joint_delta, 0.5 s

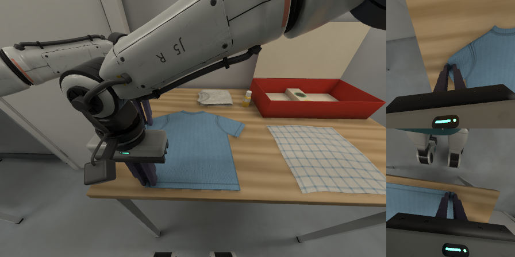R joints 131 -12 -111 93 -47 65 -91, 311 117 834, 0 0 -100, 3 100 0, 14. L joints 104 30 -98 75 101 -92 43, 550 184 835, 1 0 -100, -3 -100 0, 15. Torso joints 193. Base. Head 0 43. Camera 153 0 1168, 73 0 -68, 0 -100 0

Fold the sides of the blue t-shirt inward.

R501511497517495492503493 L497489501492501498504493 B500500500
